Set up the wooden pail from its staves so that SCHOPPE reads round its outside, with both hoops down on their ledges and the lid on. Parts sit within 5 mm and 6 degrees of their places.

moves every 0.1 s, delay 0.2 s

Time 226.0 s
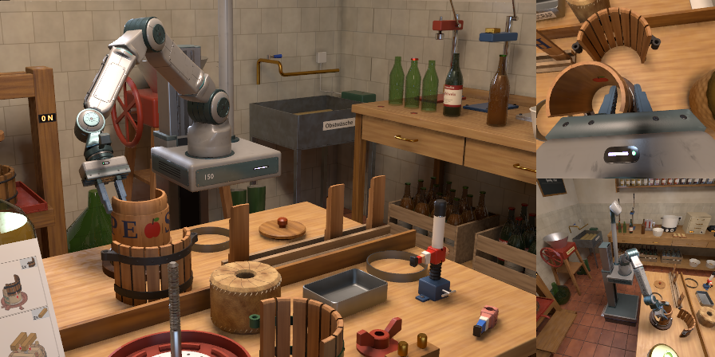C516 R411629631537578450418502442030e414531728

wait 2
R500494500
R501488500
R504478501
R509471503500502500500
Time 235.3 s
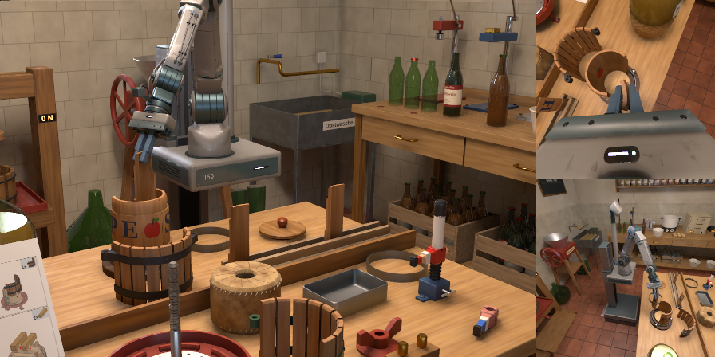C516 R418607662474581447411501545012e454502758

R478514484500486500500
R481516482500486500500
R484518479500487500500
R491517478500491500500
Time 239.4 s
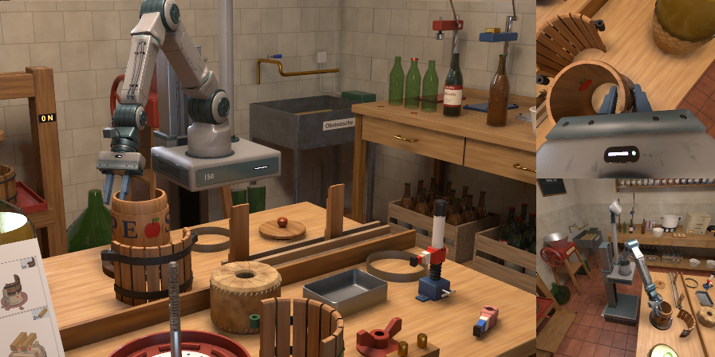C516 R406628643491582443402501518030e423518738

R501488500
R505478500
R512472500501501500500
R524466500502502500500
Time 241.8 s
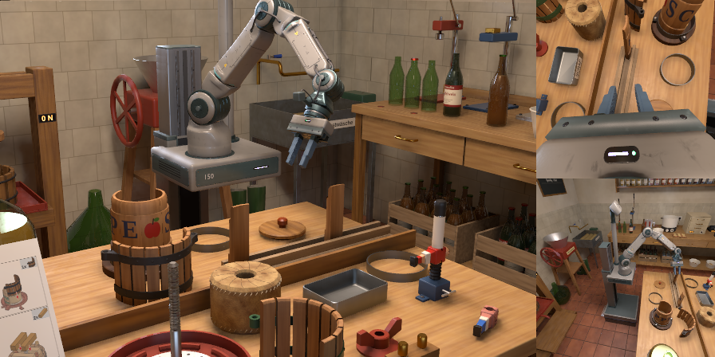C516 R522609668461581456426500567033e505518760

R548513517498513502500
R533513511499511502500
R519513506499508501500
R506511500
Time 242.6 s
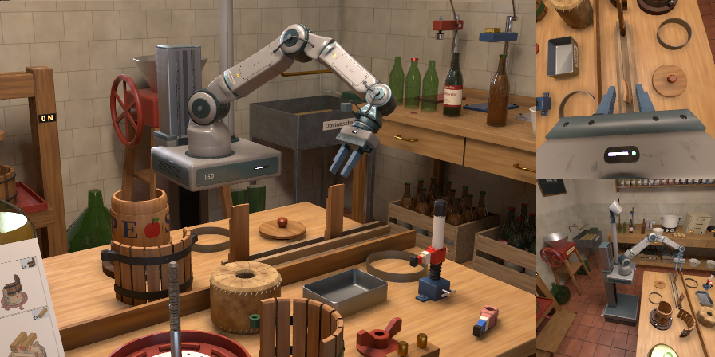C516 R547618676449579465444500583036e524538758

hold
R499503499
R498507498
R496515496
R495520495500499500500
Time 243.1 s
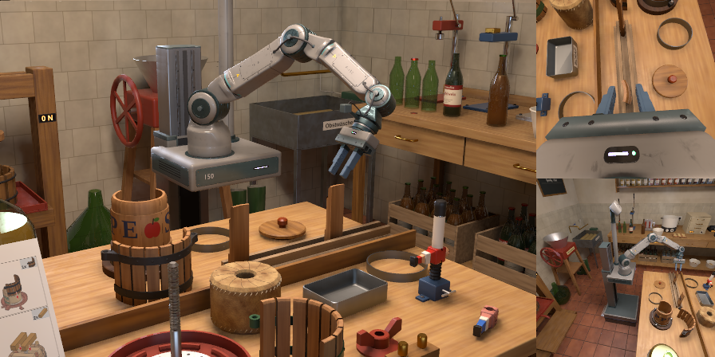C516 R547618676449579465444500583036e524538758

R495523495
R495522496
R496517497
R497511498
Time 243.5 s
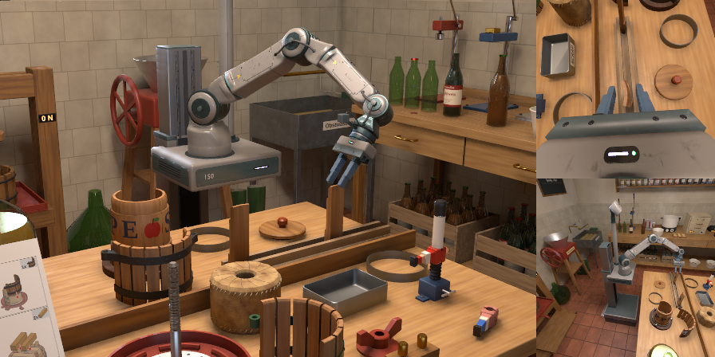C516 R545625674449579465443500582036e525541756

hold
R499502500
hold
R500500500500500500464
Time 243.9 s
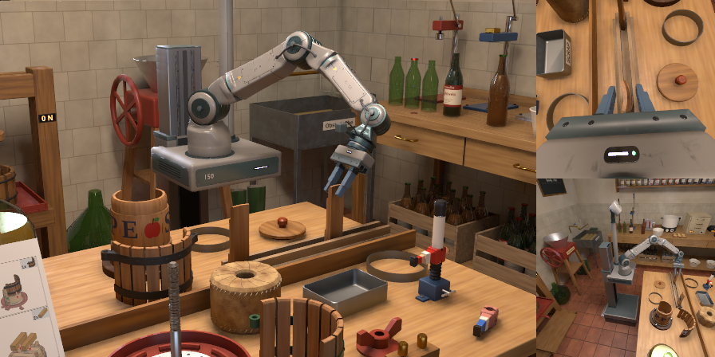C516 R544630673449579465443500582036e526543755

hold
hold
hold
hold
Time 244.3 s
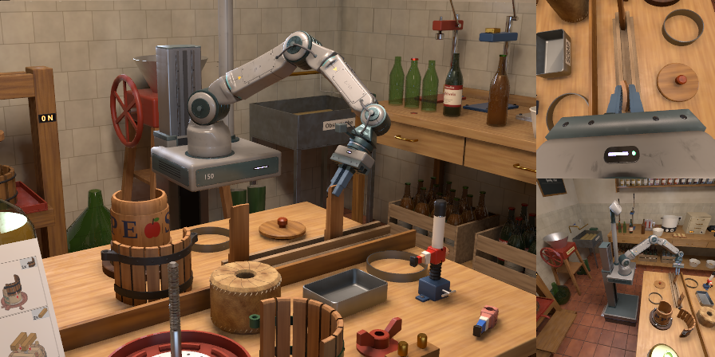C516 R544630673449579465443500582012e526543755

hold
R500495500
R499489500
R498480500
R494474500
R483472499
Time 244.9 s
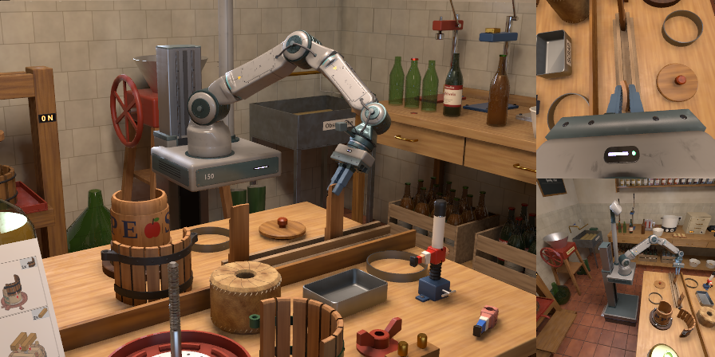C516 R544629673449579465443500582012e526542756

R470475498
R453482497
R441489497
R432495497
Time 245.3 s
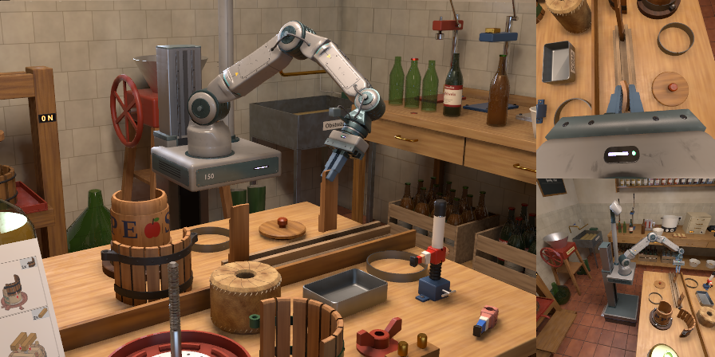C516 R540620673449579465443500582012e521534758

R429496497500501500500e471473500
R427497497e470476498
R427497496500502500500e472479497
R427498497500503500500e474483496
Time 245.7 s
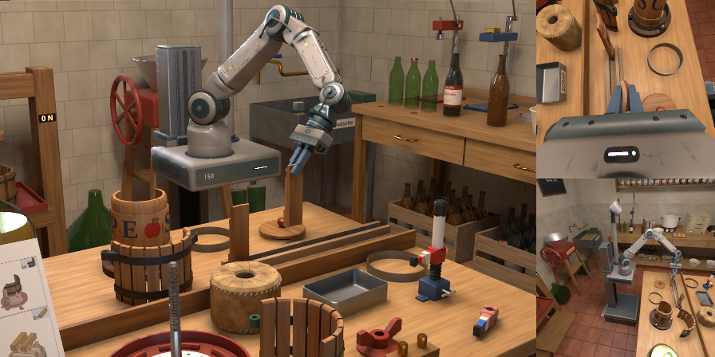C516 R512616671449579465443500582012e511523759

R428498497500504500500
R428499497500504501500
R427499497500504501500
R427499497500505500500
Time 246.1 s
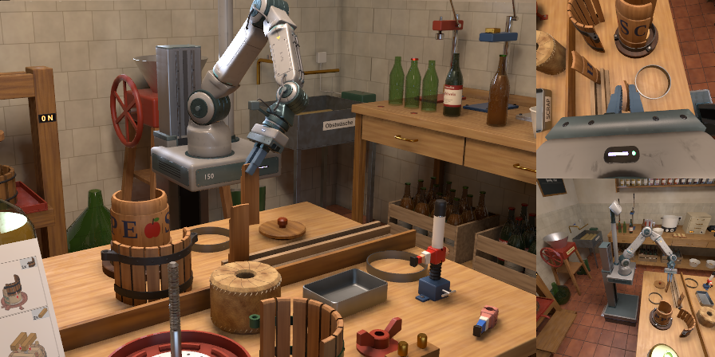C516 R483615670448579467446501584012e500515758

R427499497500505500500
R428499496500504500500
R429499495
R431499493500499500500
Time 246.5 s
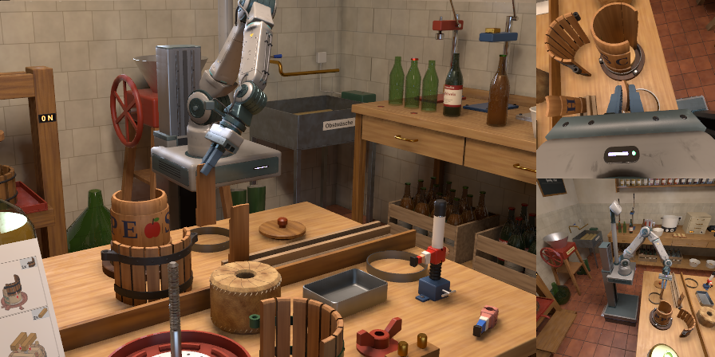C516 R458615669447579469451500587012e491512754

R435500490499495500500
R446503485499492500500
R457505482499492500500
R471508482500494500500
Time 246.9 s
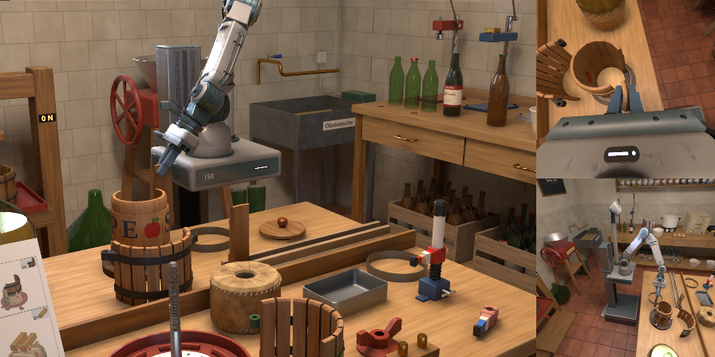C516 R430615666446579470452500588012e481512747

R481510485
R490508489500498500500
R495506493
R498502496
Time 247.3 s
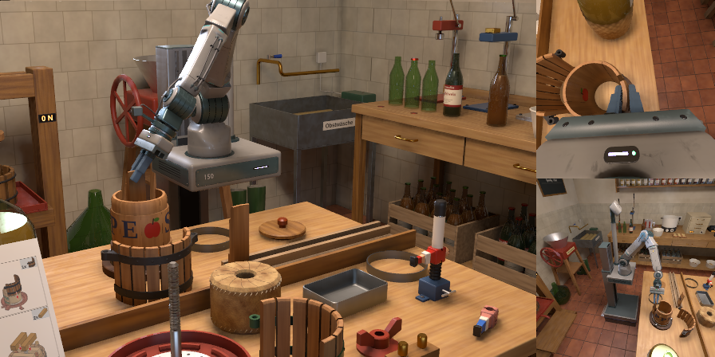C516 R413618659450579465444501583012e473514739

hold
hold
hold
R500501500500502500500
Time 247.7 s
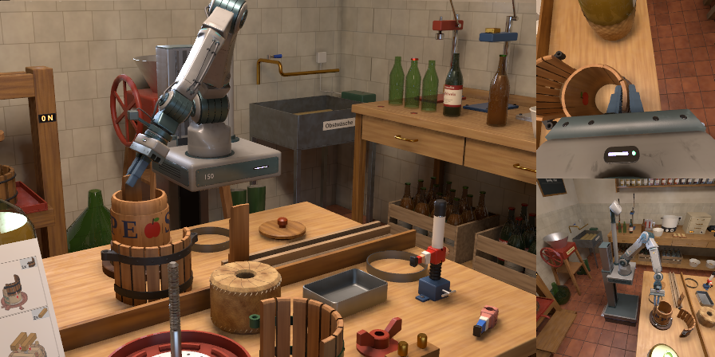C516 R412620657450579464443501582012e472515737

R498502499500504500500
R497503498500506499500
R496504498500506499500
R496503496501501500500
R498502495501496500500
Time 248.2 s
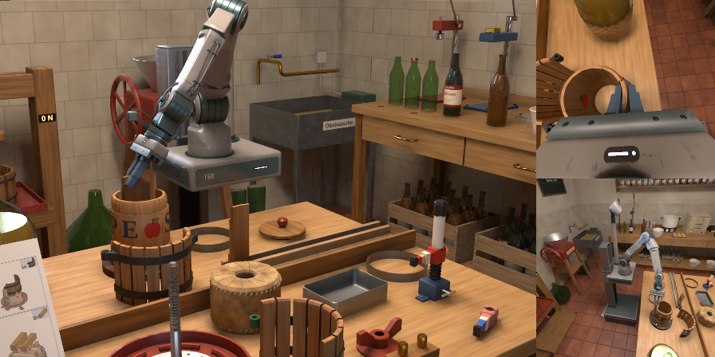C516 R411620657449579466447501585012e472516735

R499502497500495500500
R499504499
R500506500
R500506500
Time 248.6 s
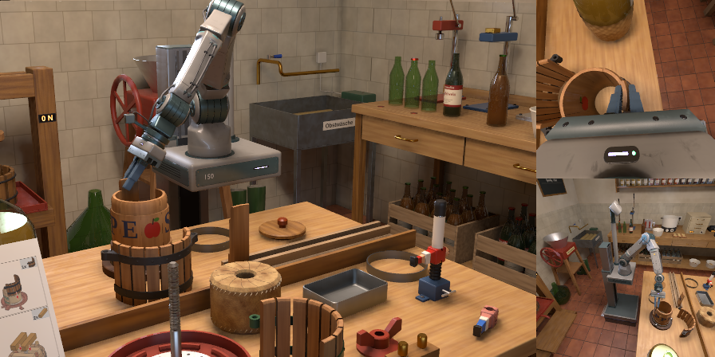C516 R410621655449579467446501584012e470517734

R500506500501500500500
R500506500
R500506500500499500500
R500506500
